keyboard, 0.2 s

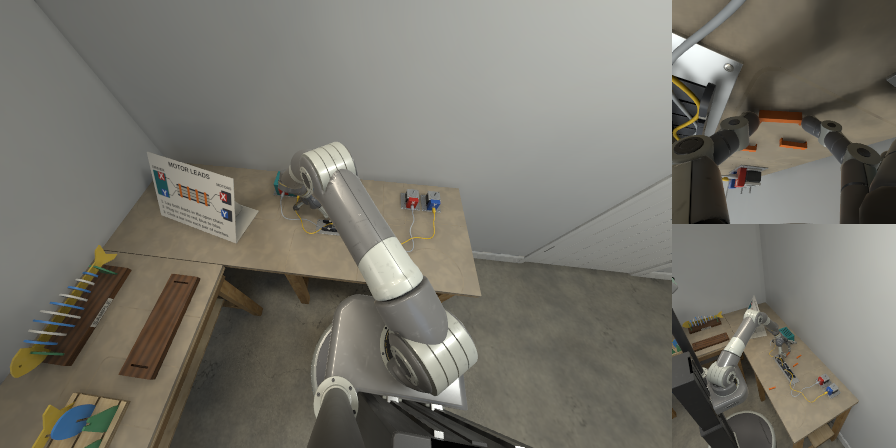R -38 866 633, 47 86 21, -37 -2 93, 49, tips 0 -41 176, 30 126 156, 0 31 179, -30 126 156. Base. Camera 1693, 0 85 53, 100 0 0

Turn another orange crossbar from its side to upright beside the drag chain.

> d2 r3 w1 k3 j7 x16 thumb 0 1 -1 middle 0 -1 0
